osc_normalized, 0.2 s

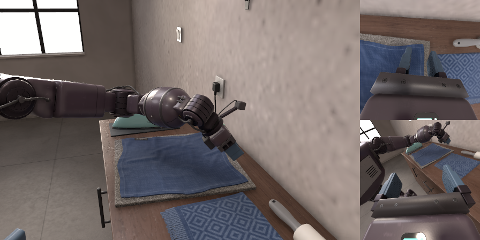R 537 -61 1164, -25 97 -7, 97 24 -8, 94. L 623 581 979, 52 39 -76, 60 -80 0, 37. Camera 832 -159 1395, -43 81 -39, 88 47 1

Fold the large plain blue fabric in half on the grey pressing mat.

[0.000, 0.000, 0.000, 0.000, 0.000, 0.000, -1.00, 0.101, 0.030, -0.144, 0.000, 0.000, 0.000, 0.21]
